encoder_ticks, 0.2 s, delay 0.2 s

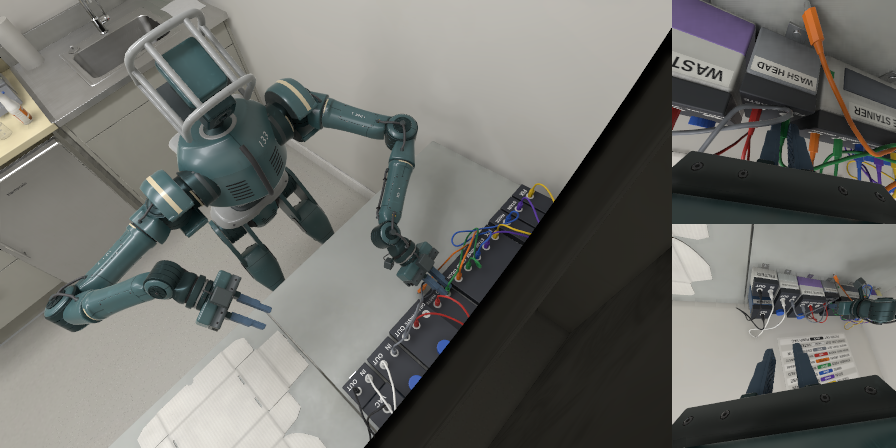R joints 79 82 -58 131 -97 56 -156, 453 -239 323, 71 41 -58, -50 87 0, 25. L joints 78 28 -96 89 24 -67 89, 648 135 111, 80 12 -58, -16 99 -1, 11. Torso joints 338. Base. Camera 842 -210 1039, -50 27 -82, 69 70 -19
2945,2976,1389,3537,939,2683,278,25,2939,2372,958,3055,2320,1283,3060,11,338,0,0,2048

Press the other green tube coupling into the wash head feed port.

2946,2967,1389,3529,939,2689,276,25,2920,2361,946,3025,2355,1309,3045,0,336,0,0,2048
